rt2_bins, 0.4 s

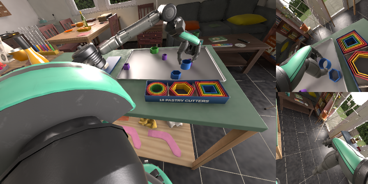R 462 -259 366, -1 0 -100, 100 0 -1, 96, tips 15 -12 123, 21 106 124, 4 106 125, -13 107 122, -28 104 102. L 522 329 94, 0 -1 -100, -86 50 0, 25, tips 15 -19 124, 15 -73 125, 6 -45 63, -10 -42 57, -22 -41 51. Base. Head 57 40. Camera 118 72 355, 30 64 -70, 83 -54 -14

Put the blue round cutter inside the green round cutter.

0 128 128 128 128 128 128 0 128 128 128 128 128 128 128 128 128 128 128 128 128 128 128 60 127 128 128 127 73 229 128 128 128 128 128 128 128 128 128 128 128 128 128 128 128 128 128 128 128 128
